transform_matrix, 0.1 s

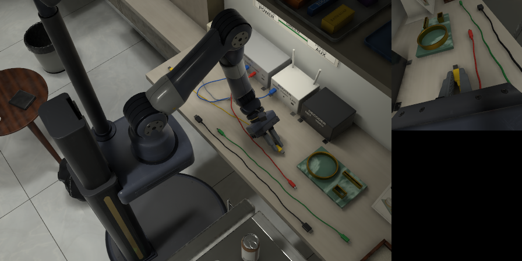R 441 -196 23, 10 -78 -61, -99 -14 0, 15. Camera -165 -816 1418, 24 51 -83, 84 -54 -9
matrix: 0.087 -0.991 0.104 0.441 -0.606 -0.136 -0.784 -0.196 0.791 0.005 -0.612 0.023; gripper: 0.015

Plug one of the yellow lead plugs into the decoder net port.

matrix: 0.103 -0.986 0.130 0.442 -0.605 -0.166 -0.778 -0.196 0.789 0.002 -0.614 0.044; gripper: 0.000
